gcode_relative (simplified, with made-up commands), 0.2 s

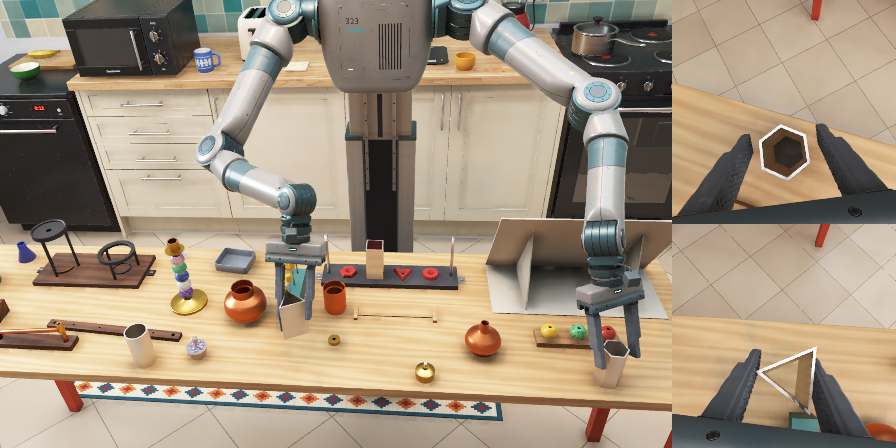R 735 -155 136, 44 -3 -90, -8 -100 0, 54. L 780 542 85, 40 19 -90, 42 -91 0, 75. Base. Camera 1674 101 1049, -81 -13 -57, -11 99 -6

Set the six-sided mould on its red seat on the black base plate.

T1 G91 G1 X-24.4 Y35.7 Z19.9 A0.0 B-0.2 C3.4 S43.3
T2 G91 G1 X0.0 Y0.5 Z-7.9 A-0.1 B0.2 C0.0 S34.6
